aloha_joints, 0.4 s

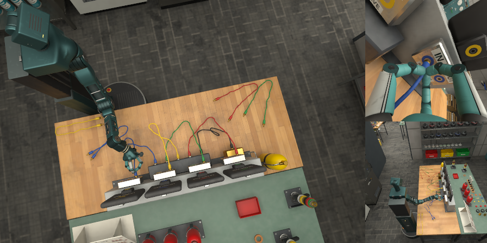R joints 83 25 87 32 -65 44, 197 -634 162, 1 -95 -33, -87 -17 47, 1, tips 0 -10 136, 6 4 136, -8 4 136. Torso joints 639. Base. Camera 519 -567 1482, 3 14 -99, 98 -22 0
[1.444, 0.444, 1.523, 0.555, -1.143, 0.768, 0.01, 0.000, -0.010, 0.136, 0.006, 0.004, 0.136, -0.008, 0.004, 0.136, 0.639, 0.000, 0.000, 0.000]

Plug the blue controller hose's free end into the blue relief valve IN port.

[1.449, 0.496, 1.417, 0.570, -1.102, 0.735, 0.00, 0.000, 0.000, 0.129, -0.007, -0.004, 0.125, 0.007, -0.004, 0.124, 0.639, 0.000, 0.000, 0.001]
